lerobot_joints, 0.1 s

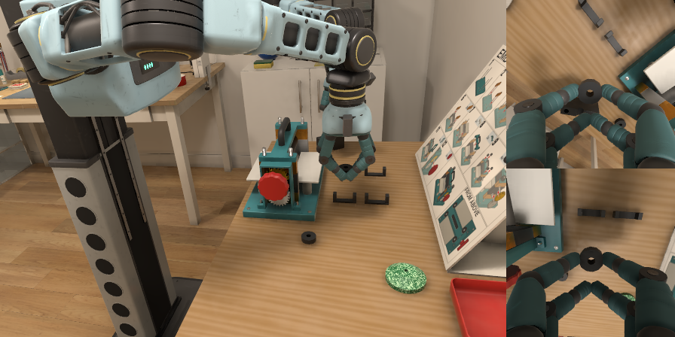R joints 102 26 -115 83 -76 72 -132, 526 -120 911, -1 0 -100, 100 7 -1, 21, tips 19 -18 131, 19 19 131, -19 7 127, -19 -6 127. L joints 83 36 -89 90 -95 87 -80, 507 145 912, -2 0 -100, -69 -72 2, 21, tips 18 18 130, 19 -19 131, -19 -6 126, -19 6 126. Torso joints 692. Base. Camera 546 -757 1257, -26 85 -46, 96 24 -10
{"right_j1.pos": 102.0, "right_j2.pos": 26.0, "right_j3.pos": -115.4, "right_j4.pos": 83.0, "right_j5.pos": -76.0, "right_j6.pos": 71.9, "right_j7.pos": -131.8, "right_grip.pos": 19, "right_thumb_x.pos": 18.9, "right_thumb_y.pos": -17.9, "right_thumb_z.pos": 130.6, "right_index_x.pos": 18.6, "right_index_y.pos": 19.5, "right_index_z.pos": 131.2, "right_middle_x.pos": -18.6, "right_middle_y.pos": 6.9, "right_middle_z.pos": 126.6, "right_ring_x.pos": -18.6, "right_ring_y.pos": -5.7, "right_ring_z.pos": 126.7, "left_j1.pos": 83.2, "left_j2.pos": 36.1, "left_j3.pos": -89.0, "left_j4.pos": 90.0, "left_j5.pos": -94.7, "left_j6.pos": 87.4, "left_j7.pos": -79.6, "left_grip.pos": 18, "left_thumb_x.pos": 18.3, "left_thumb_y.pos": 17.7, "left_thumb_z.pos": 130.5, "left_index_x.pos": 18.6, "left_index_y.pos": -19.1, "left_index_z.pos": 130.9, "left_middle_x.pos": -18.6, "left_middle_y.pos": -6.1, "left_middle_z.pos": 126.3, "left_ring_x.pos": -18.6, "left_ring_y.pos": 5.9, "left_ring_z.pos": 126.3, "t1.pos": 692.4, "forward.pos": 0.0, "left.pos": 0.0, "turn_left.pos": 0.0}

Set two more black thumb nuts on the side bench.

{"right_j1.pos": 95.4, "right_j2.pos": 23.4, "right_j3.pos": -117.8, "right_j4.pos": 78.0, "right_j5.pos": -79.5, "right_j6.pos": 66.0, "right_j7.pos": -128.3, "right_grip.pos": 6, "right_thumb_x.pos": 18.9, "right_thumb_y.pos": -5.2, "right_thumb_z.pos": 125.8, "right_index_x.pos": 17.6, "right_index_y.pos": -0.5, "right_index_z.pos": 123.2, "right_middle_x.pos": -18.6, "right_middle_y.pos": 1.9, "right_middle_z.pos": 124.6, "right_ring_x.pos": -18.6, "right_ring_y.pos": -0.8, "right_ring_z.pos": 124.7, "left_j1.pos": 77.7, "left_j2.pos": 34.7, "left_j3.pos": -91.9, "left_j4.pos": 86.5, "left_j5.pos": -99.3, "left_j6.pos": 80.7, "left_j7.pos": -82.5, "left_grip.pos": 5, "left_thumb_x.pos": 18.3, "left_thumb_y.pos": 5.7, "left_thumb_z.pos": 126.5, "left_index_x.pos": 18.6, "left_index_y.pos": 2.8, "left_index_z.pos": 121.8, "left_middle_x.pos": -18.6, "left_middle_y.pos": 0.9, "left_middle_z.pos": 123.1, "left_ring_x.pos": -18.6, "left_ring_y.pos": -0.1, "left_ring_z.pos": 124.3, "t1.pos": 692.5, "forward.pos": 0.0, "left.pos": 0.1, "turn_left.pos": 0.0}
